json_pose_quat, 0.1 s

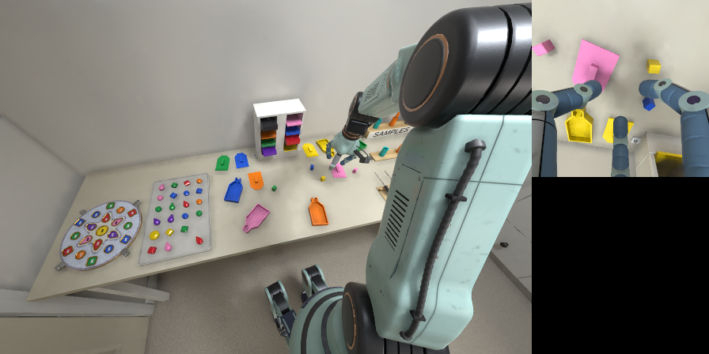R 400 -249 82, 10 -1 -99, 41 91 3, 47, tips 0 -31 147, 27 16 147, -27 16 147. Base. Camera 49 183 612, 57 -22 -79, -37 -93 0
{"arm": {"position": [0.400, -0.249, 0.082], "rotation": [0.051, 0.212, 0.976, 0.004], "gripper": 0.047, "thumb": [0.000, -0.031, 0.147], "index": [0.027, 0.016, 0.147], "middle": [-0.027, 0.016, 0.147]}, "base": [0.000, 0.000, 0.000]}

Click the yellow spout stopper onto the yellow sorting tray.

{"arm": {"position": [0.390, -0.226, 0.070], "rotation": [0.021, 0.081, 0.997, 0.001], "gripper": 0.046}}
